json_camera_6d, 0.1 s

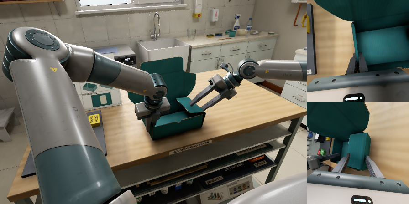R 204 19 826, -64 58 50, 76 39 52, 64. L -15 116 792, -8 64 76, 94 -20 27, 9. Base. Camera 539, -5 -86 -51
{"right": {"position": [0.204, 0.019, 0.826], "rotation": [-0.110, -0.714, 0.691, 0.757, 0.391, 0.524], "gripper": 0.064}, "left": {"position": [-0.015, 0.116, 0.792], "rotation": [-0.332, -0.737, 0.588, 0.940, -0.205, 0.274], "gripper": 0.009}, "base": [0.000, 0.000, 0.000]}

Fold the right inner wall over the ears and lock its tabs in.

{"right": {"position": [0.190, 0.026, 0.825], "rotation": [-0.191, -0.740, 0.645, 0.886, 0.153, 0.438], "gripper": 0.064}, "left": {"position": [-0.015, 0.117, 0.793], "rotation": [-0.333, -0.736, 0.590, 0.939, -0.205, 0.275], "gripper": 0.006}, "base": [0.000, 0.000, 0.000]}
